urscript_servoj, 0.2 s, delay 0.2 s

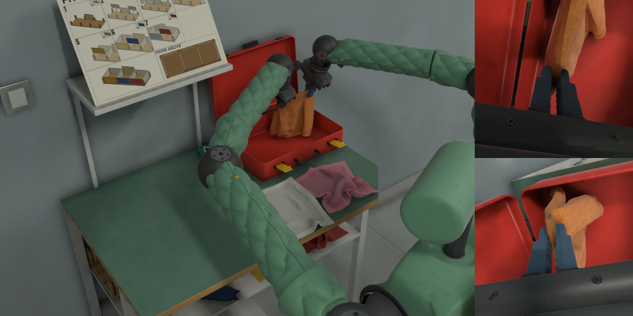R joints 114 46 -112 80 -84 71 122, 975 -392 965, 35 1 -94, -94 0 -35, 7. L joints 100 0 -90 58 90 -69 -33, 976 -270 964, 34 -31 -89, -93 -1 -36, 8. Torso joints 463. Camera -407 791 1978, 69 -43 -58, -55 -83 -3
servoj([1.9973, 0.8067, -1.9518, 1.3920, -1.4665, 1.2389, 2.1254]) # right
rq_move(239) # right
servoj([1.7481, -0.0043, -1.5706, 1.0127, 1.5726, -1.1989, -0.5749]) # left
rq_move(236) # left
set_torso([0.463])

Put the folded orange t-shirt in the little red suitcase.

servoj([1.9923, 0.8672, -1.9627, 1.5053, -1.4798, 1.2508, 2.1764]) # right
rq_move(245) # right
servoj([1.7231, 0.0413, -1.5762, 1.1508, 1.5497, -1.2056, -0.4751]) # left
rq_move(237) # left
